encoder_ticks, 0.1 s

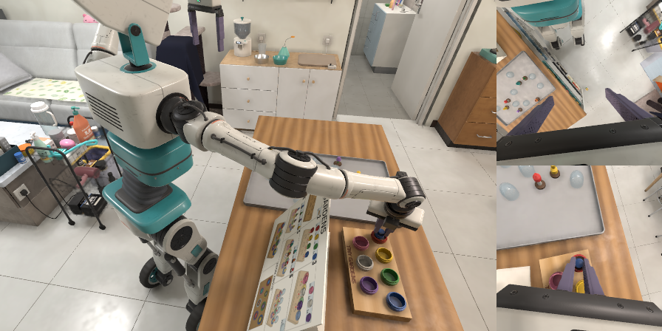R joints 103 93 -124 55 -61 61 -58, 344 -735 71, 33 6 -94, 18 -98 0, 19. L joints 144 15 -114 72 140 -101 50, 432 89 468, 0 0 -100, 0 100 0, 128. Torso joints 388. Base. Camera -345 -760 781, 60 50 -63, 64 -77 0
3220,3109,637,2672,1358,2741,1393,19,3684,2221,750,2866,3645,895,2622,128,388,0,0,2048

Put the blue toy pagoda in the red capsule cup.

3212,3105,628,2669,1373,2731,1386,8,3684,2221,750,2866,3645,895,2622,128,388,0,0,2048
